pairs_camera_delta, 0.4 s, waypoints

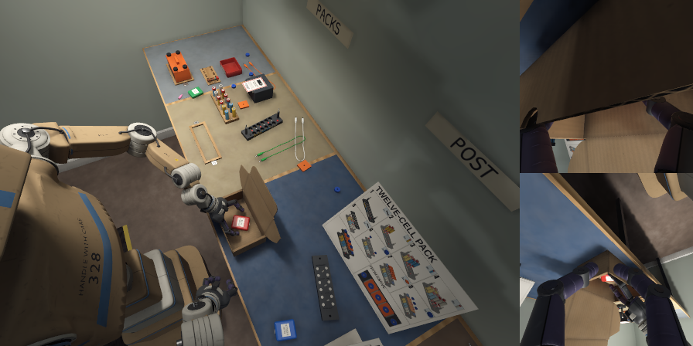R -117 342 815, 9 4 100, -96 -25 10, 19, tips 0 -18 148, 0 17 148. L -83 190 1024, 58 49 65, 16 -85 50, 82, tips 0 50 146, 0 -49 147. Base. Camera 1869, 3 -50 -86

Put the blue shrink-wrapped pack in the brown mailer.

R: position x=+71 y=+60 z=-17 rotation rx=-3.2 ry=+12.3 rz=+25.2 grip=+68 thumb thumb_x=+0 thumb_y=-34 thumb_z=-2 index index_x=+0 index_y=+35 index_z=-1 | L: position x=-36 y=-32 z=-84 rotation rx=+0.1 ry=+0.1 rz=+0.5 grip=+2 thumb thumb_x=+0 thumb_y=+1 thumb_z=+0 index index_x=+0 index_y=-1 index_z=+0 | base forward=+0 left=+0 turn_left=+0.0
